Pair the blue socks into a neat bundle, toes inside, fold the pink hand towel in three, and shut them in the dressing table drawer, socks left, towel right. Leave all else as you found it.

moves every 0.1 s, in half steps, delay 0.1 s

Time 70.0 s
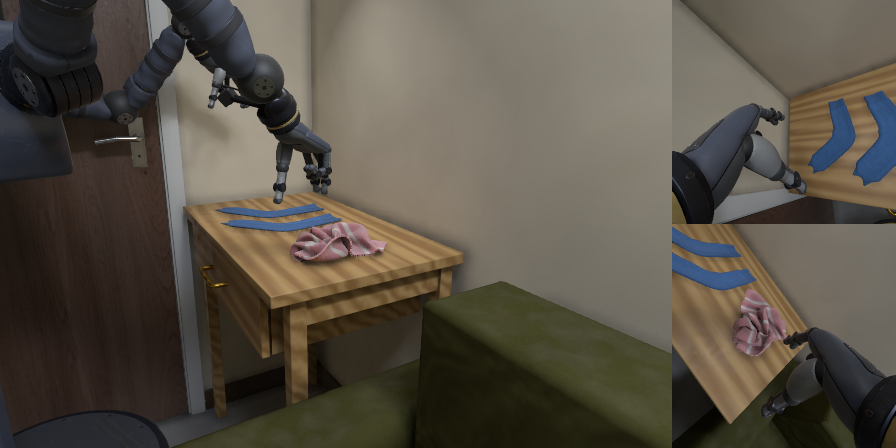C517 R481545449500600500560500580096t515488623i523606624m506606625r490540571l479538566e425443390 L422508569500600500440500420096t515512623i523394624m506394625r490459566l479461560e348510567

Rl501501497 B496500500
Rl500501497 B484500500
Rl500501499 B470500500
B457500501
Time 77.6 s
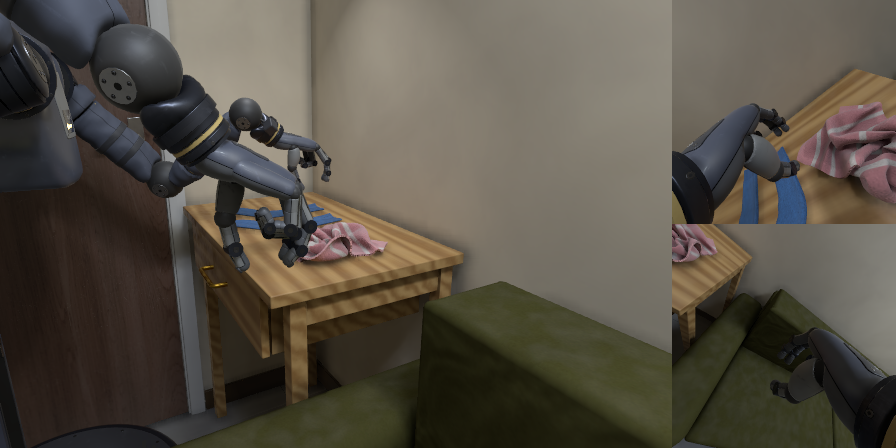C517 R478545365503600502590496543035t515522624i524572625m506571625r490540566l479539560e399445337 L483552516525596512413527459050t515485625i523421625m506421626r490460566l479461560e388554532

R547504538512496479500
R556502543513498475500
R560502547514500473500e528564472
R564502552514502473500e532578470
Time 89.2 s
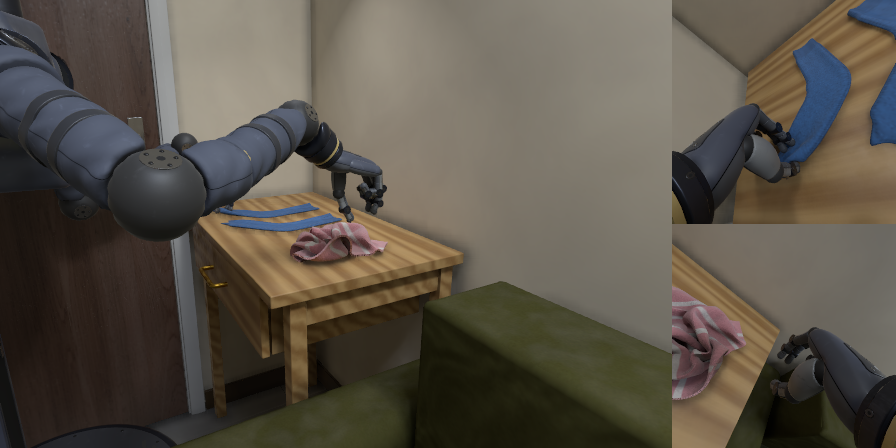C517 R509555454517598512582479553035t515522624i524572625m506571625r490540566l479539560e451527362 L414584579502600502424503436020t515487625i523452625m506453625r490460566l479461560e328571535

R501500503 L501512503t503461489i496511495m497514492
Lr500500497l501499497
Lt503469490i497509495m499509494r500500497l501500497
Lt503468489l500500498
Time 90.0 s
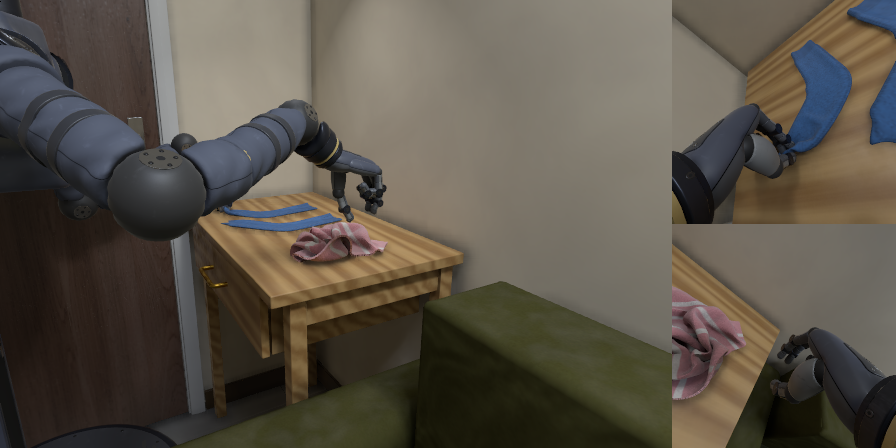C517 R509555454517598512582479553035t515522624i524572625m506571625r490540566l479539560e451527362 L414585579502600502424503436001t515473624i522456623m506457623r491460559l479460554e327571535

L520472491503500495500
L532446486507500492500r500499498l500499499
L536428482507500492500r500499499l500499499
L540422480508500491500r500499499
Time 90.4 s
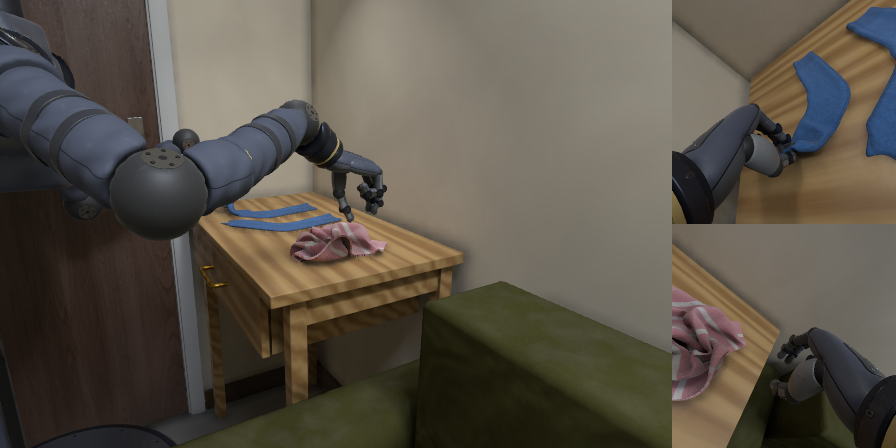C517 R509555455517598512582479553035t515522624i524572625m506571625r490540566l479539560e451527362 L418579578505600504424507436001t516471624i522455624m506456624r490459557l479459552e331571536

L544424484506504490500r500499499
L552424491506510485500r500499499
L564422498510516480500r500498499
L572424504513524475500
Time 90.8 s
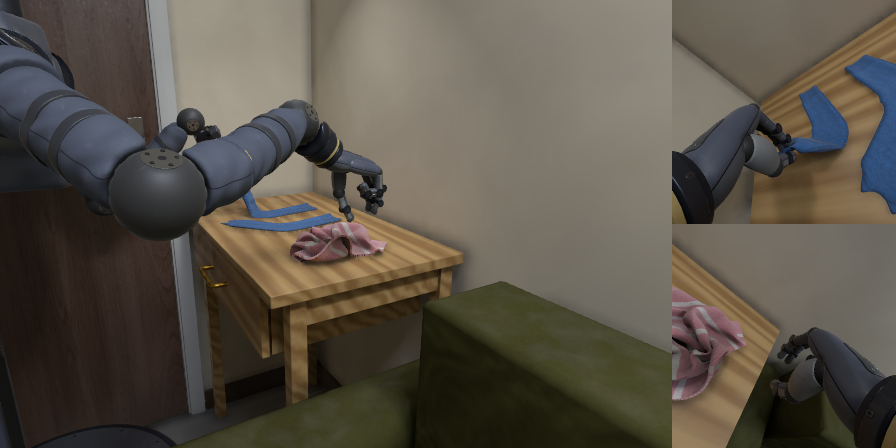C517 R509555455517598512582479553035t515522624i524572625m506571625r490540566l479539560e451527362 L429561575514599509422517439001t516471624i522455624m506456624r490458556l478459551e343569540

L578424509515528471500
L581426513514530469500
L582426514512532468500
L582428511512530468500
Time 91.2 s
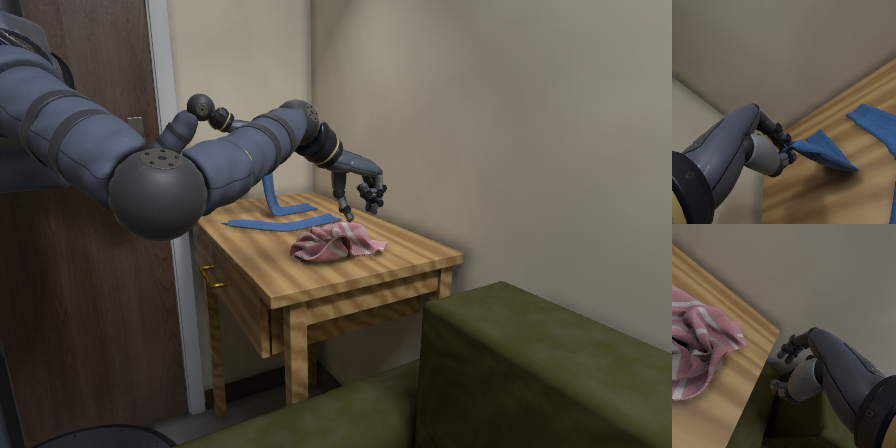C517 R509555455517598512582479553035t515522624i524572625m506571625r490540566l479539560e451527362 L447544577536592514418539458000t516471624i522455624m506456624r490457556l478458551e353564546

L585428506513528470500
L583436498511524474500
L576450489510518480500
L569462478505512487500
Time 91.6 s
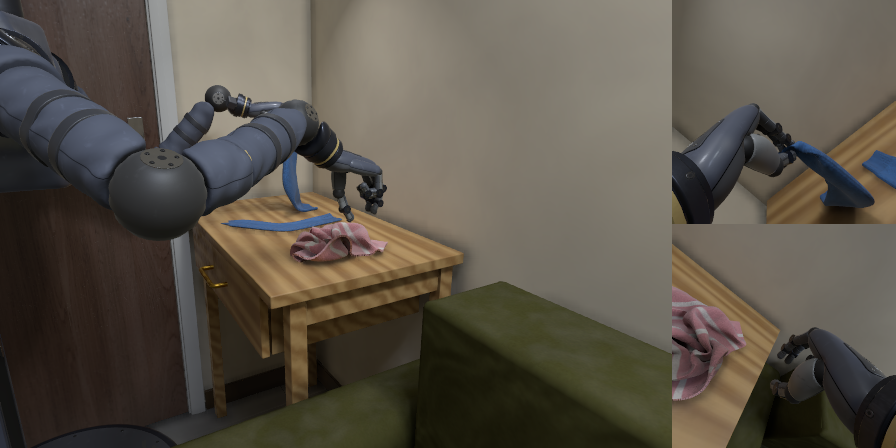C517 R509555455517598512582479553035t515522624i524572625m506571625r490540566l479539560e451527362 L466528578557581512421558480000t516471624i522455624m506456624r490457556l478458551e363557551

L563468472503508490500
L562474467
L560478461501502498500
L561480457
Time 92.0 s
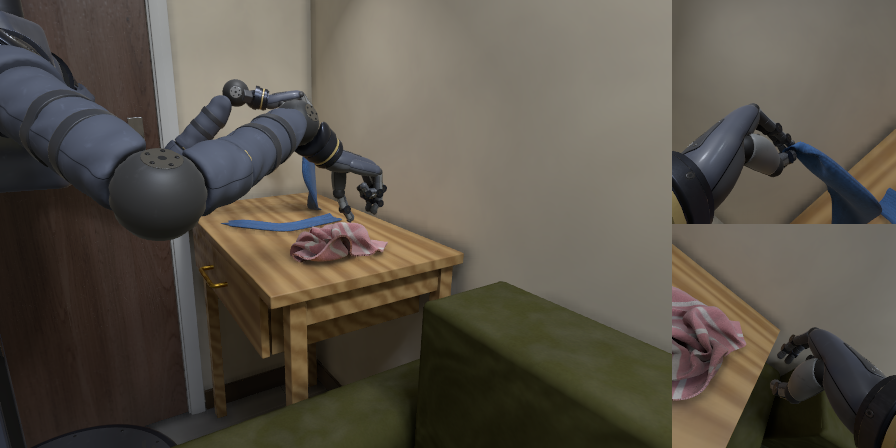C517 R509555455517598512582479553035t515522624i524572625m506571625r490540566l479539560e451527362 L481521572563577511424564487000t516471624i523455624m506456624r490457556l478458551e375552550

L561480457e554482467
L554482460e545480476
L546486467e528478496
L529490478e515482506
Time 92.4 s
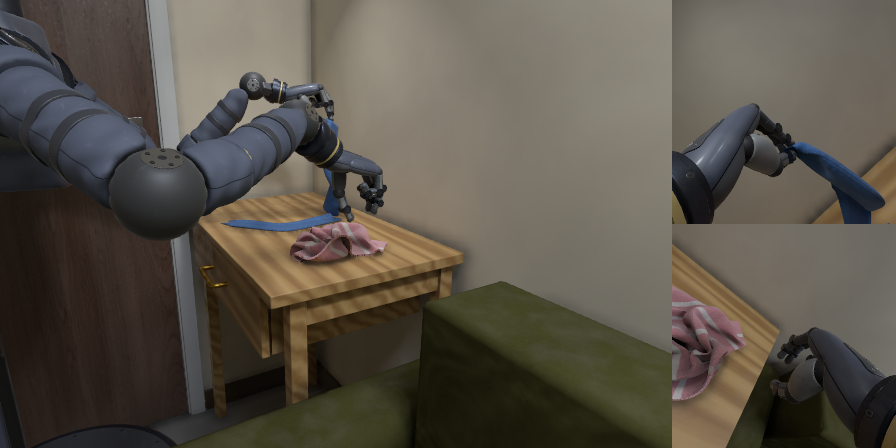C517 R509555455517598512582479553035t515522624i524572625m506571625r490540566l479539560e451527362 L494516563563577511424564488000t516471624i523455624m506456624r490457556l478458551e386547545

L512496491
hold
hold
hold
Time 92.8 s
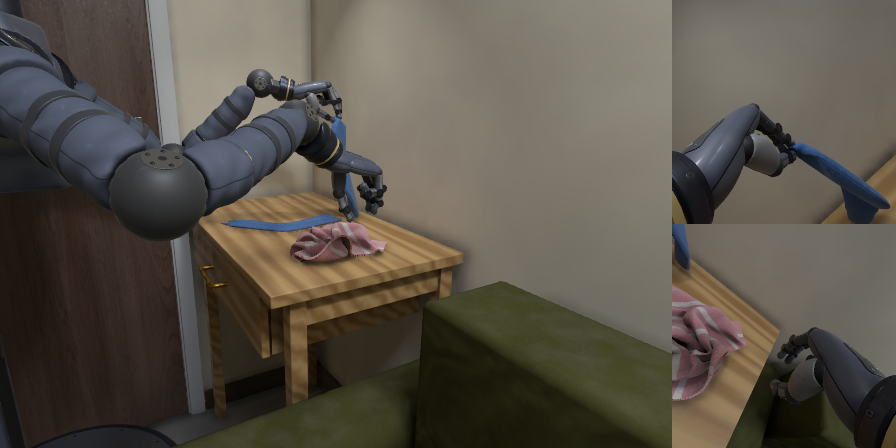C517 R509555455517598512582479553035t515522624i524572625m506571625r490540566l479539560e451527362 L498515560563577511424564488000t516471624i523455624m506456624r490457556l478458551e388545546

hold
hold
hold
hold
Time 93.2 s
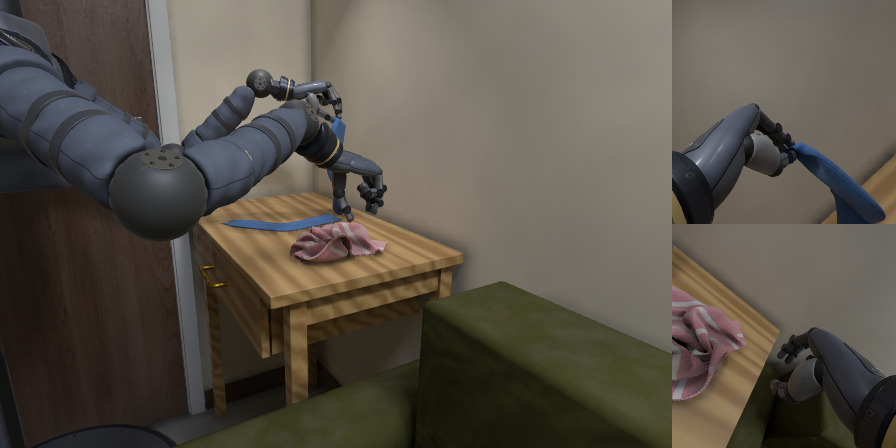C517 R509555455517598512582479553035t515522624i524572625m506571625r490540566l479539560e451527362 L498515560563577511424564488000t516471624i523455624m506456624r490457556l478458551e388545546

hold
hold
hold
hold
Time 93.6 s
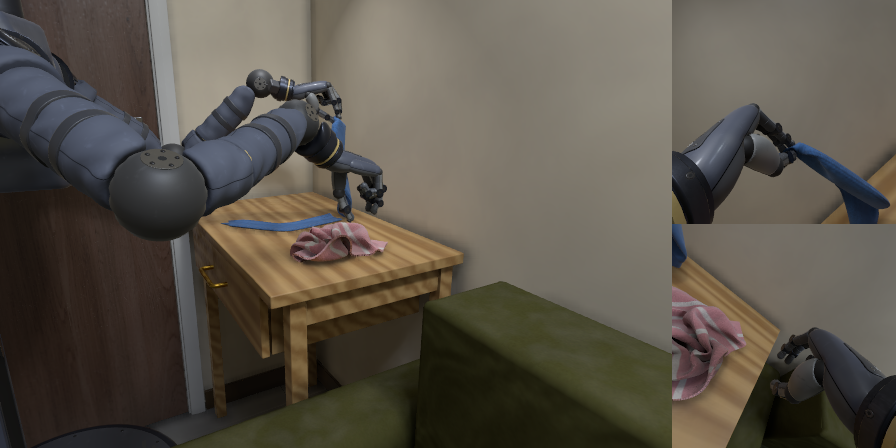C517 R509555455517598512582479553035t515522624i524572625m506571625r490540566l479539560e451527362 L498515560563576511425564488000t516471624i523455624m506456624r490457556l478458551e388545546

hold
hold
hold
hold
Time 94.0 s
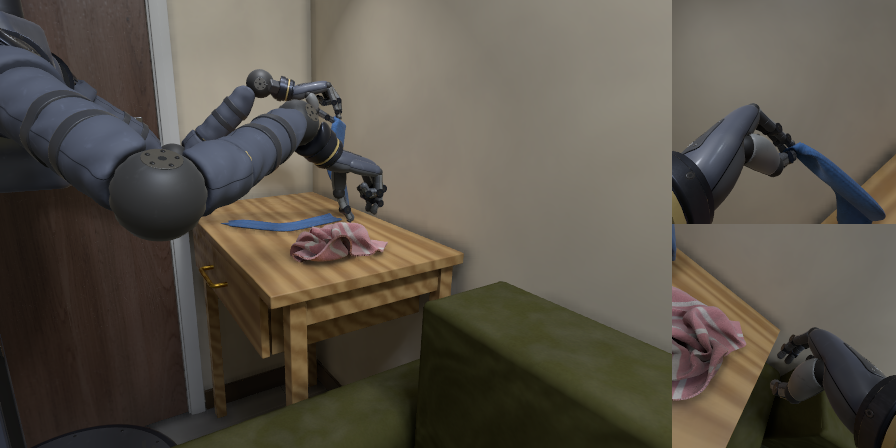C517 R509555455517598512582479553035t515522624i524572625m506571625r490540566l479539560e451527362 L498515560563577511424564488000t516471624i523455624m506456624r490457556l478458551e388545546

L487514490
L473528479
L468536476
L468536476
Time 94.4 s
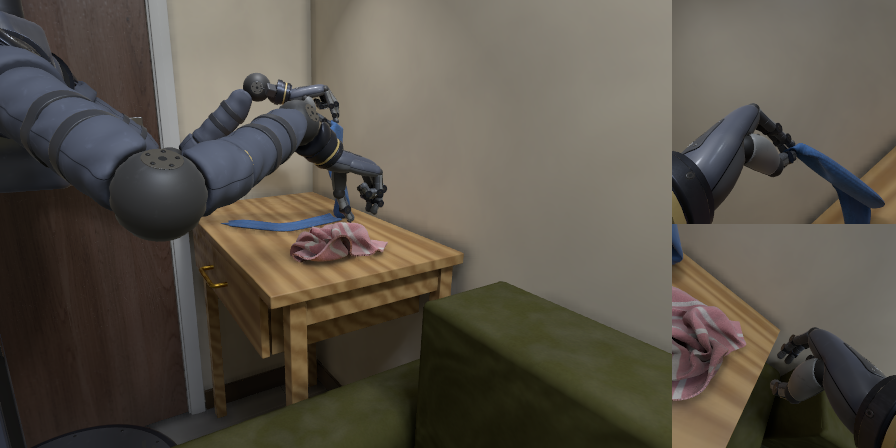C517 R509555455517598512582479553035t515522624i524572625m506571625r490540566l479539560e451527362 L496518558564576511425564488000t516471624i523455624m506456624r490457556l478458551e386548545

L466538475498500503500
L465540472498498508500
L461546468497496512500
L456550464497496517500
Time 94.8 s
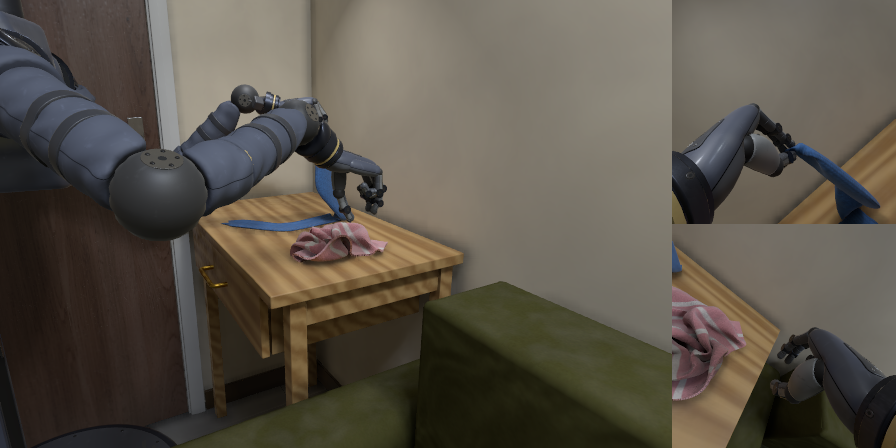C517 R509555455517598512582479553035t515522624i524572625m506571625r490540566l479539560e451527362 L488527552562578511423562486000t516471624i523455624m506456624r490457556l478458551e379556542

L453550462496494519500
L453550462495494520500
L453550465495492520500e476520486
L451550469494488522500e470512503
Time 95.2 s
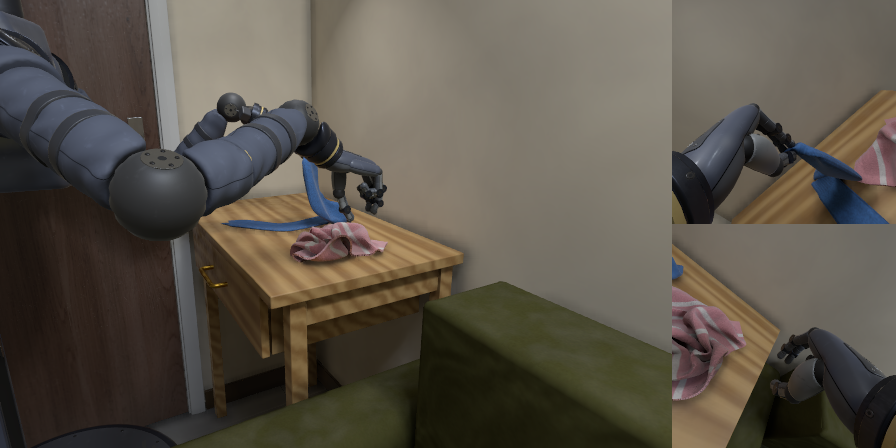C517 R509555455517598512582479553035t515522624i524572625m506571625r490540566l479539560e451527362 L477538544550586510416551481000t516471624i522455624m506456624r490457556l478458551e373562537

L443550478492482521500e472512500
L438548486489474522500e475520483
L434546493488468523500
L433544500488464523500e482514483
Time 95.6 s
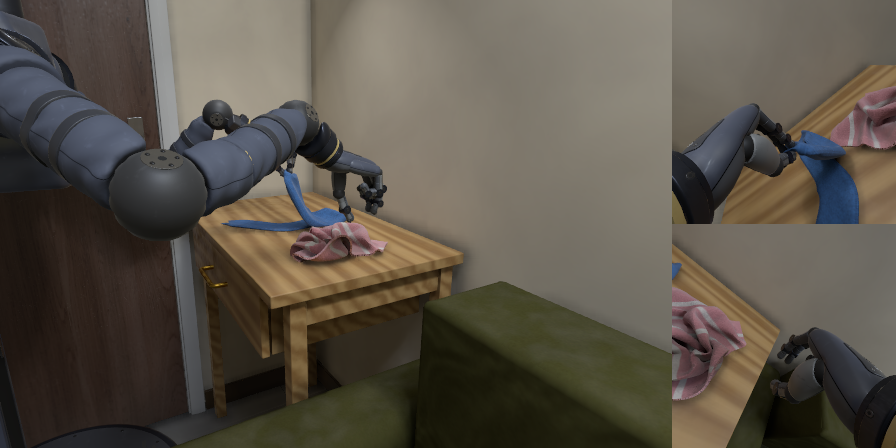C517 R509555455517598512582479553035t515522624i524572625m506571625r490540566l479539560e451527362 L464550539535593511413536466000t516471624i522455624m506456624r490457556l478458551e366566535

L432544504488462523500e479508499
L433544507489462522500e480508498
L440544506489466519500e478512489
L448546506491474515500
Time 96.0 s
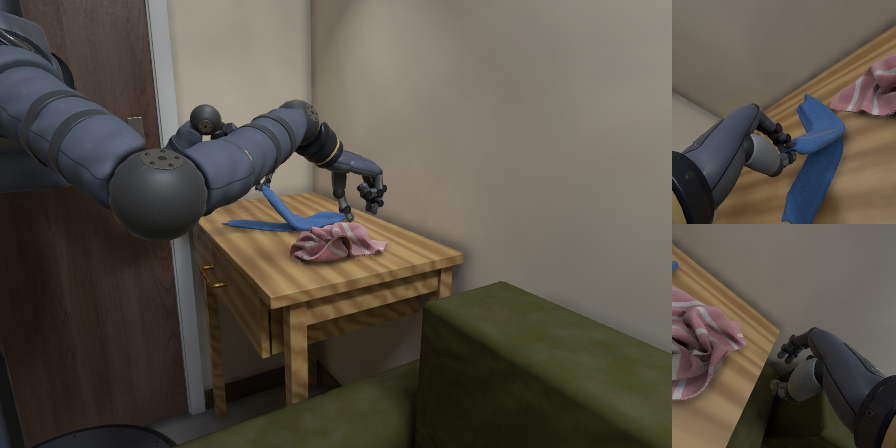C517 R509555455517598512582479553035t515522624i524572625m506571625r490540566l479539560e451527362 L449560539516598509422518440000t516471624i522455624m506456624r490457556l478458551e361569533

L458546508493484512500
L467546508495490509500e467516478
L472546509496496507500e464514479
L476546509497500505500
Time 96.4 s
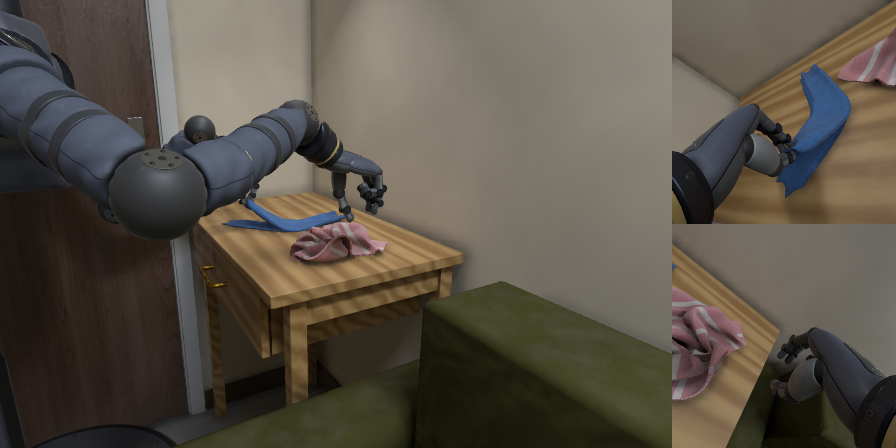C517 R509555455517598512582479553035t515522624i524572625m506571625r490540566l479539560e451527362 L439570540506600505430508429000t516471624i522455624m506456624r490457556l478458551e354572529

L479544508498500503500
L482538508t502471489i496512494
L488522504499500502500t501480493i499503498m500501497r499501502l500501501
Lt500498499i502484502m500485501r500502505l501501503
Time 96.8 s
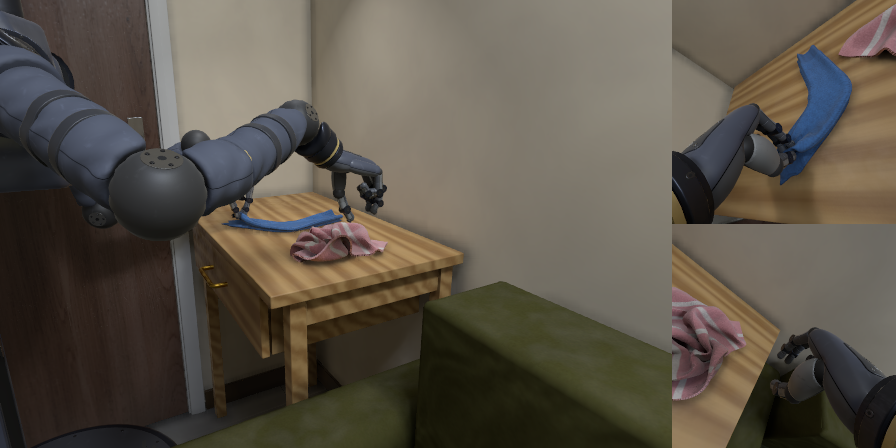C517 R509555455517598512582479553035t515522624i524572625m506571625r490540566l479539560e451527362 L434580542504600503430505428000t516471624i523455624m506456624r490457556l478458551e345574527

Lt499512501i501472502m501469502r500504507l501502507
Lt499517502i501475501m500472502r500502507l500501505
Lt499514501i499484499m500481500
Lt500505500i499491500m499493500r500499503l500500502
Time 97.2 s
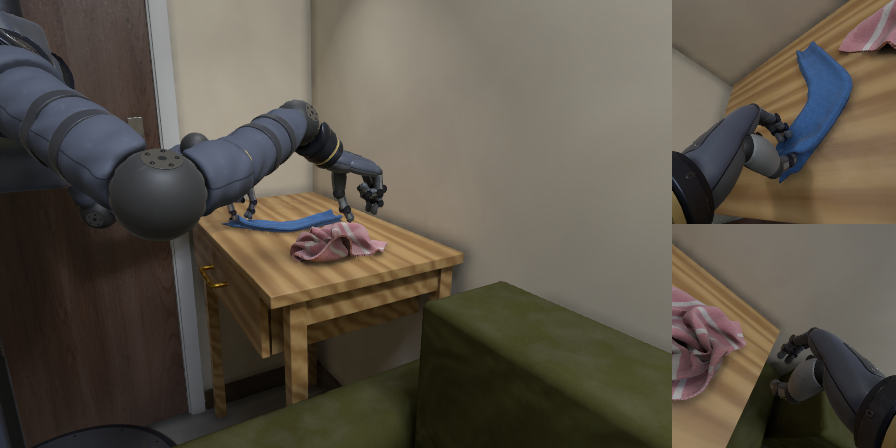C517 R509555455517598512582479553035t515522624i524572625m506571625r490540566l479539560e451527362 L433581542503600503430504428034t515479625i524431626m507429625r490460563l479461557e345574527

Li500496500r500500502
Li500498500
Ll500500501
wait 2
L500474500
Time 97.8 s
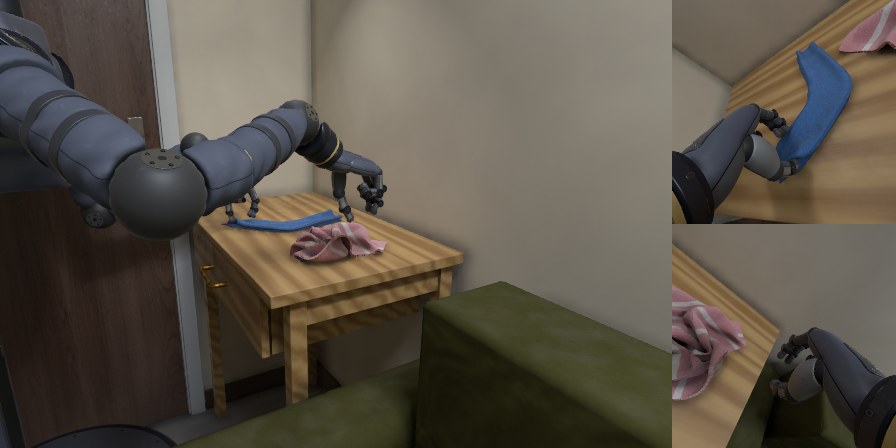C517 R509555455517598512582479553035t515522624i524572625m506571625r490540566l479539560e451527362 L433581542503600503430504428046t515484625i524423625m506422625r490460566l478461559e345574527

L500448500500504500500t500501500i500499500m500499500
L496442502499522497500
L490450506500542496500
L486466508502554497500
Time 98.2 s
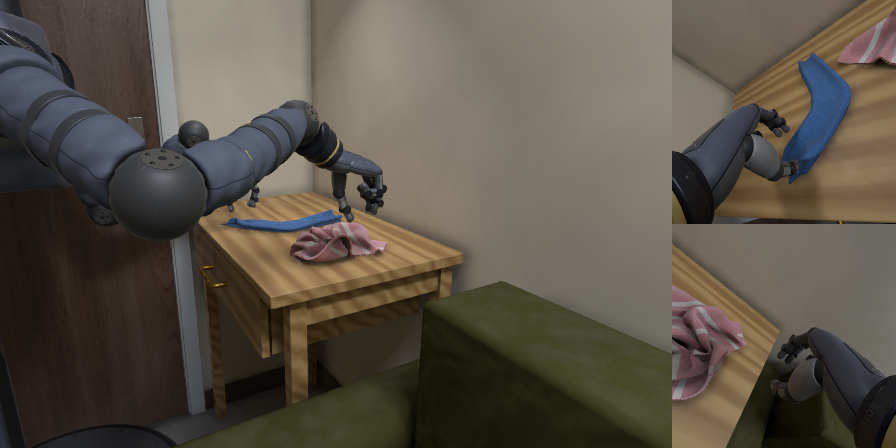C517 R509555455517598512582479553035t515522624i524572625m506571625r490540566l479539560e451527362 L433572542504600502425505434047t515484625i524422625m506422625r490460566l478461559e348573530

L486480508502558497500
L486490508500558496500
L487496506499558495500
L487500506500560496500
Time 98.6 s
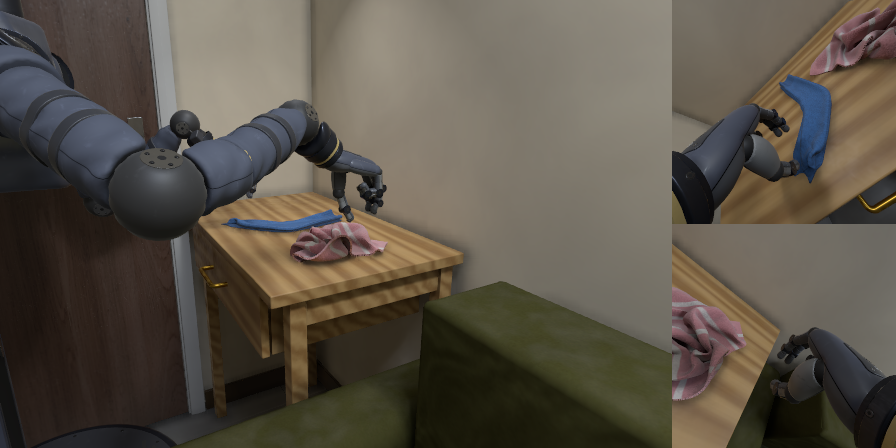C517 R509555455517598512582479553035t515522624i524572625m506571625r490540566l479539560e451527362 L430567544508600501405508471048t515485625i524422625m506421625r490460566l478461559e340569540

L487502506500560496500
L489510507500556496500
L490522506500550496500
L492538502499534497500
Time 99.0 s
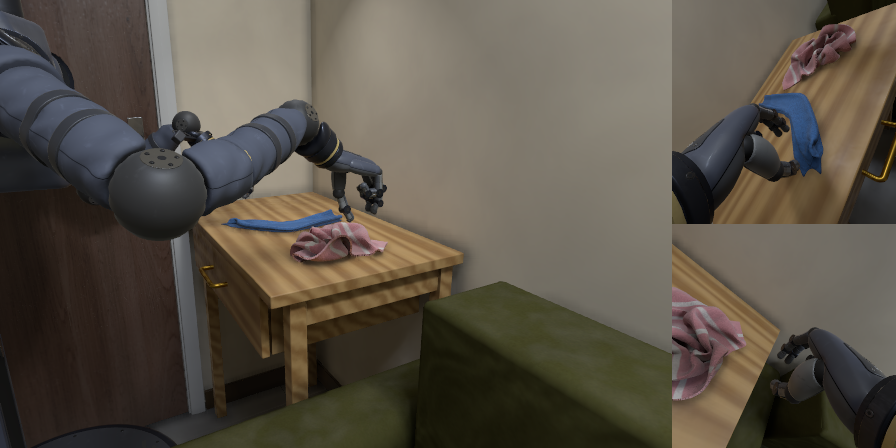C517 R509555455517598512582479553035t515522624i524572625m506571625r490540566l479539560e451527362 L427567545511599498402511515048t515485625i524422625m506421625r490460566l478461559e331563550

L495550501498518499500
L497550501500508500500e485512482
L500542500
L501526498
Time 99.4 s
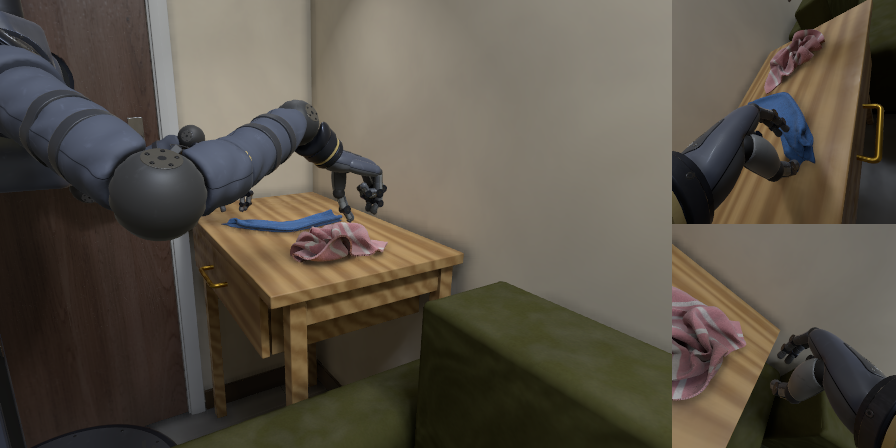C517 R509555455517598512582479553035t515522624i524572625m506571625r490540566l479539560e451527362 L426577546511599496406512532048t515485625i524422625m506421625r490460566l478461559e327563549

hold
hold
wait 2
L500502500
L498516499
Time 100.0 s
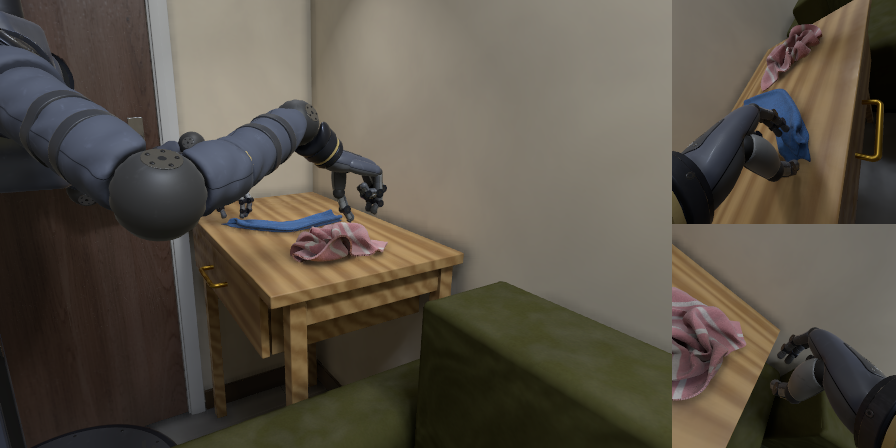C517 R509555455517598512582479553035t515522624i524572625m506571625r490540566l479539560e451527362 L426580545511599496406512532048t515485625i524422625m506421625r490460566l478461559e326564548

L498528499
L497524501
L499514502t500495500i500504500m500504500
L502512501t500495500i500505500m500505500
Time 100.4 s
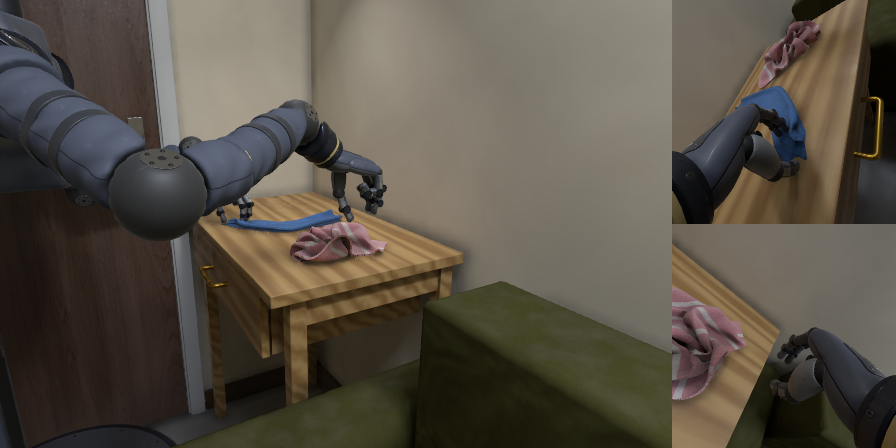C517 R509555455517598512582479553035t515522624i524572625m506571625r490540566l479539560e451527362 L426583545512599496406512532048t515484624i524422625m506421625r490460566l478461559e325564547

L505510499i500505500m500505500
L507508500t500495500i500505500m500505500
L508508498i500505500m500505500
L507508497i500505500m500505500
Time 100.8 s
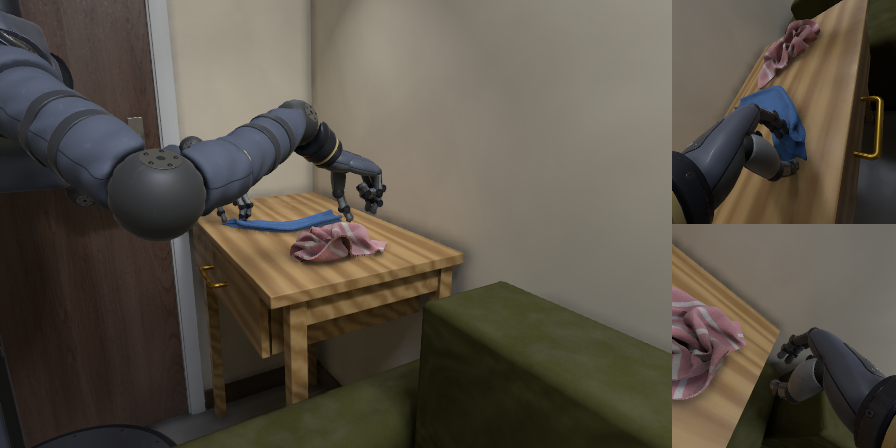C517 R509555455517598512582479553035t515522624i524572625m506571625r490540566l479539560e451527362 L427584545511599496406511532041t515484625i524428625m506427625r490460566l478461559e326564547

L505508499t500494500i500505500m500505500
L505508499i500505500m500505500
L507508497t500494500i500505500m500505500
L508508498t500493500i500505500m500505500
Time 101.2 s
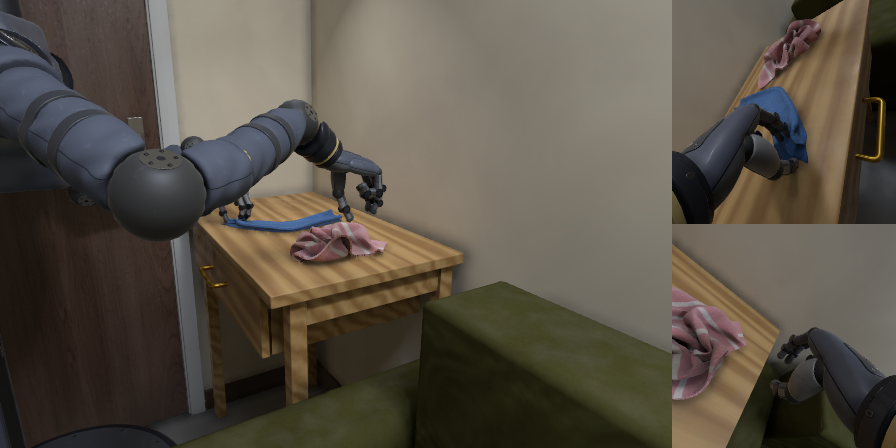C517 R509555455517598512582479553035t515522624i524572625m506571625r490540566l479539560e451527362 L428584545511599496406512532032t515481625i524434625m506434625r490460566l478461559e327564547

L508508498i500505500m500505500
L507508497t500492500i500505500m500505500
L507508497t500492500i500505500m500505500
L507508497t501491500i500505500m500506500
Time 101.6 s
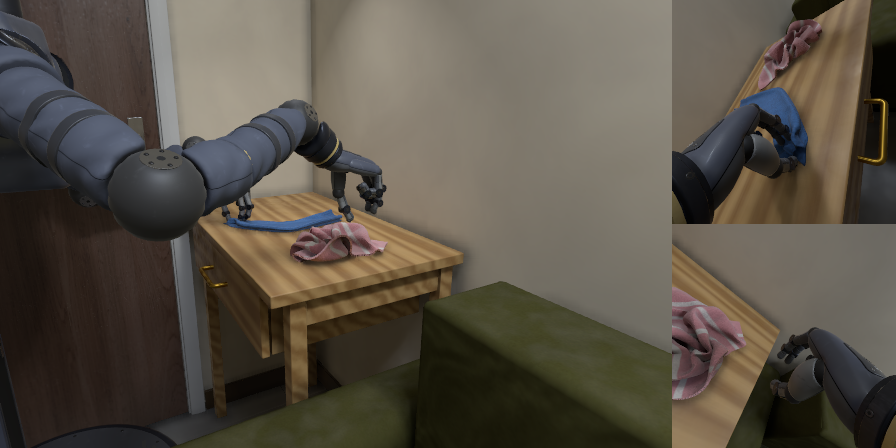C517 R509555455517598512582479553035t515522624i524572625m506571625r490540566l479539560e451527362 L429584544511599496406512532023t514478625i524440625m506440626r490460566l478461559e328565547

L507508497t501491499i500506500m500506500
L505508499t501491499i500506500m500506500
L505508499t500491499i500506499m500506499
Li500506499m500506500
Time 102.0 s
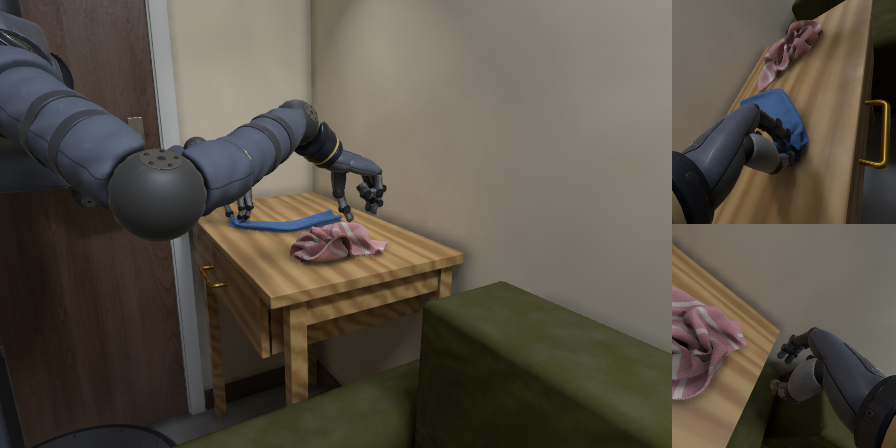C517 R509555455517598512582479553035t515522624i524572625m506571625r490540566l479539560e451527362 L430584544511599496406512532008t515470625i524447626m506447626r490460566l478461559e329565547

Lt500494500i500505499m500505500
Lt500493500
Lt500492499m500500499
Lt501484495i497507497m500507496r500500499l501500499
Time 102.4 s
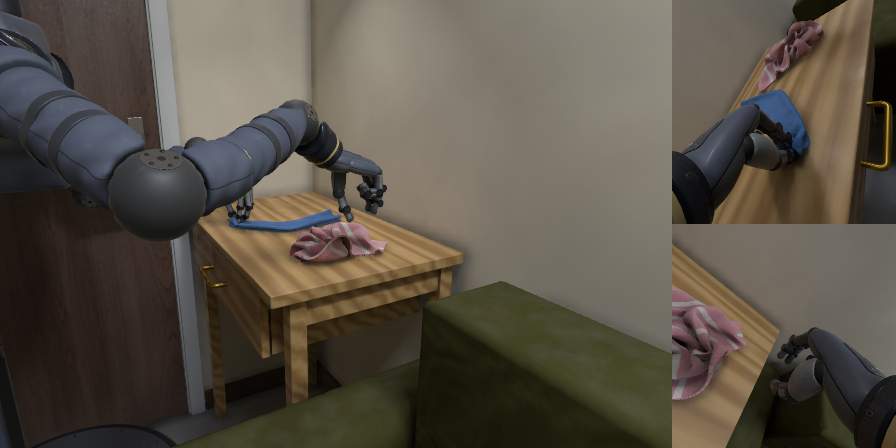C517 R509555454517598512582479553035t515522624i524572625m506571625r490540566l479539560e451527362 L431584544512599496406513532000t515466626i525451625m506451626r490460566l478461559e330565546

Lt503473489i495512495m499513493r500500497l501500497
Lt505465483i493517492m498518490
Lr500500497l501500497
Lr500500497l501500498
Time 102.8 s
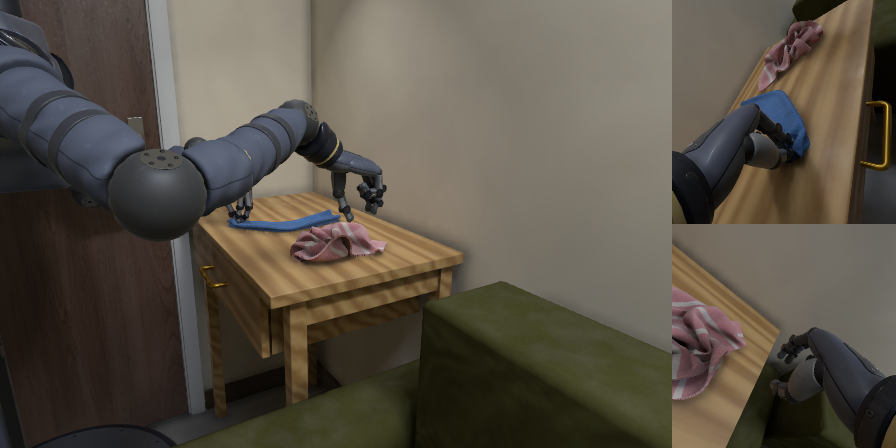C517 R509555455517598512582479553035t515522624i524572625m506571625r490540566l479539560e451527362 L431584544512599496406512532000t514465625i524452625m505452626r490460563l479461557e329565546

L507490500500498504500i494515493r500500497l500500498
L520466498502496508500r500500497l500500498
L540452491504492516500r500500497l500500498
L559450486508488526500l500499498
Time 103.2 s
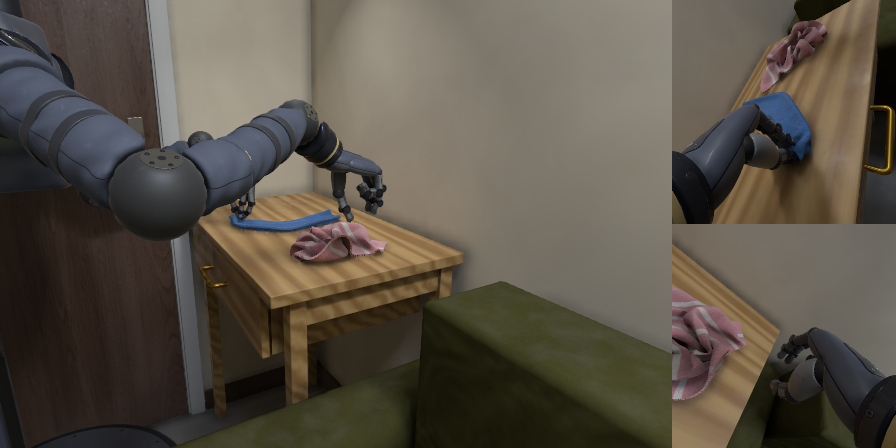C517 R509555455517598512582479553035t515522624i524572625m506571625r490540566l479539560e451527362 L433579543507600497405508530000t514464625i523452625m506452626r490460560l479460554e334564548

L576464485508484533500r500499498l500499498
L585484483508482537500
L578504482507484535500r500499499l500499499
L565518485507486527500r500499499
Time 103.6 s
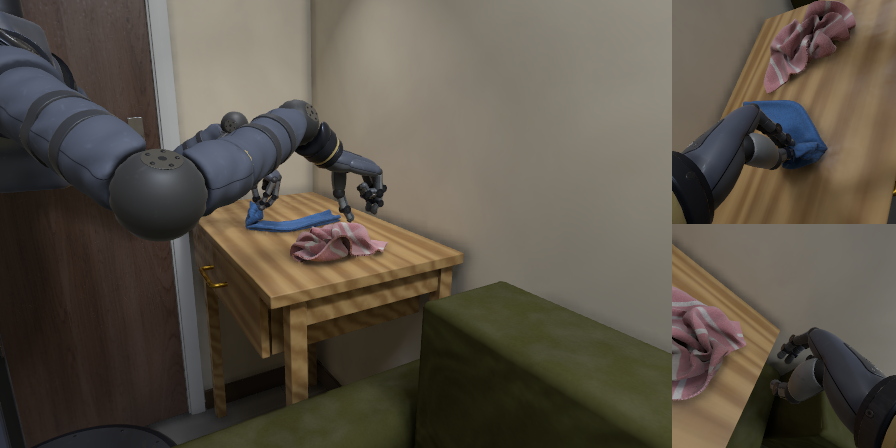C517 R509555455517598512582479553035t515522624i524572625m506571625r490540566l479539560e451527362 L449573540481598502404481519000t513464625i523452625m506452626r490460558l479459552e362558550

L548528489507490520500l500499499
L536530494505492515500
L521522496502496508500t505471488i497510495m499510493r499499501l500500501
Lt503490496i500496500m501495498r500502503l501502503
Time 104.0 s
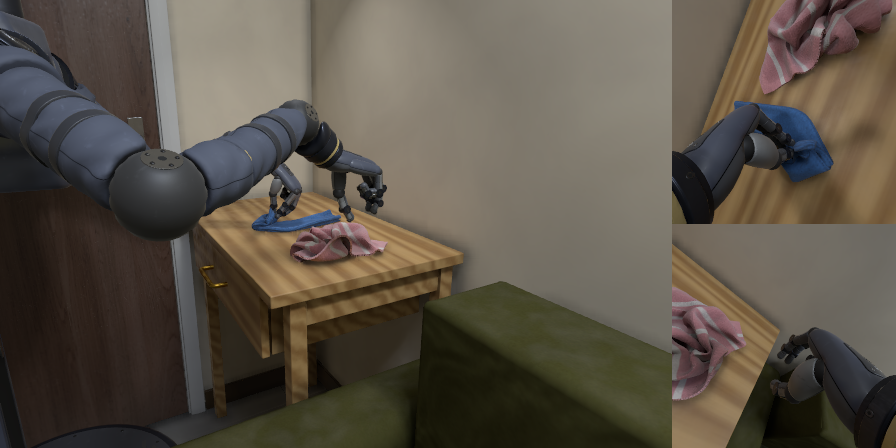C517 R509555455517598512582479553035t515522624i524572625m506571625r490540566l479539560e451527362 L459579538466594504407466510000t514464625i523452625m506452626r490459557l478458551e378553546

L500502500t501508499i502480502m500481500r500501506l501503505
Lt500515500i500481501m499483500l500501504
L500500500t500517501i499483500m499482500r500500503l500501503
Lt500509500i499492499m499492500r500500502
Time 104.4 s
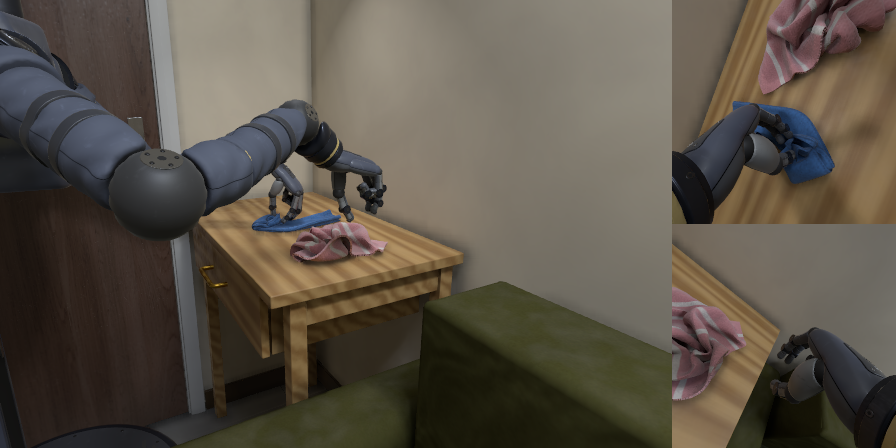C517 R509555455517598512582479553035t515522624i524572625m506571625r490540566l479539560e451527362 L459580538466594504407466511023t515472624i525434626m507435625r490460562l478461556e379553545

Lt500502500i499497499m500497500r500500502l500500502
Lr500500502
Li500501500r500500502l501500502
Ll501500502
L510490499
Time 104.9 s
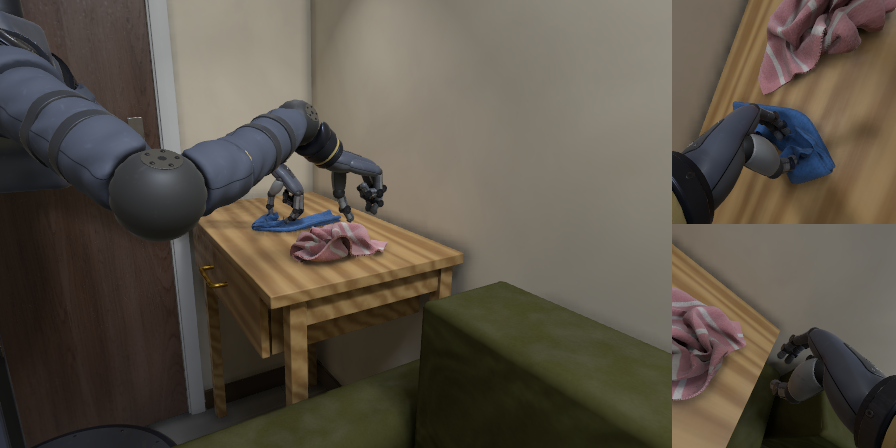C517 R509555455517598512582479553035t515522624i524572625m506571625r490540566l479539560e451527362 L459580538466594504407466511033t515477624i524429625m507429625r490460565l479461559e379553545

L523478497
L528474496
L525478496
L514486499
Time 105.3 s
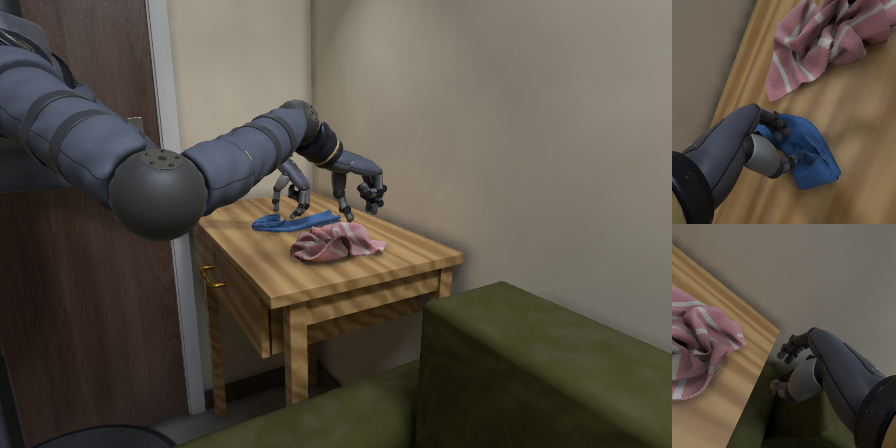C517 R509555455517598512582479553035t515522624i524572625m506571625r490540566l479539560e451527362 L464576537466594504407466511032t515477625i524430626m507429625r490460566l479461560e384550544

L504494500
hold
hold
L505478503500494500500
L514458511500488496500t500503500i500497500m500497500
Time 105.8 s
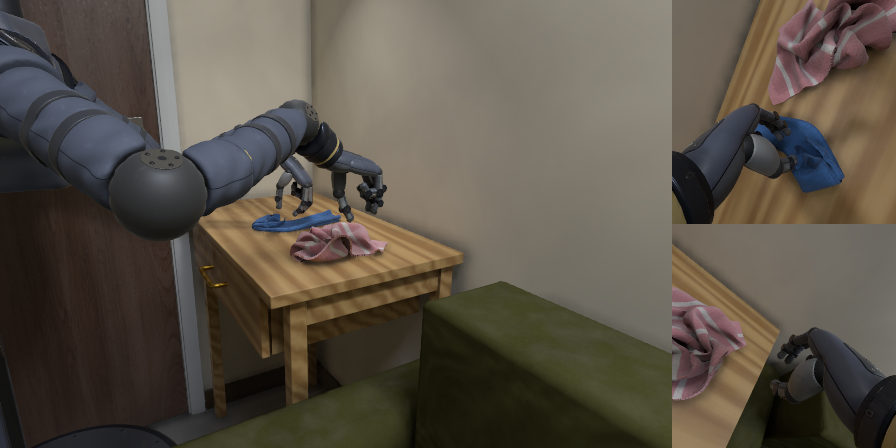C517 R509555455517598512582479553035t515522624i524572625m506571625r490540566l479539560e451527362 L465574537466594504407466511032t515477625i524430626m507429625r490460566l479461560e386548544

L534462525503472490500
L554478539505456484500e521478501
L564488545504450481500e520474505
L564494545507448481500e524476498
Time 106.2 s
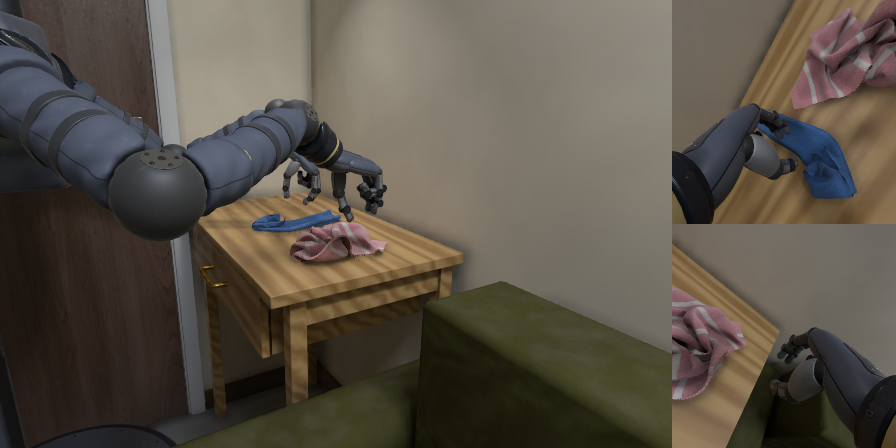C517 R509555455517598512582479553035t515522624i524572625m506571625r490540566l479539560e451527362 L473567543472596499404472490038t515480625i524427626m507427625r490460566l479461560e390544544

L565496543507446481500
L562498541507450481500
L553512536506458482500
L541528529505466487500
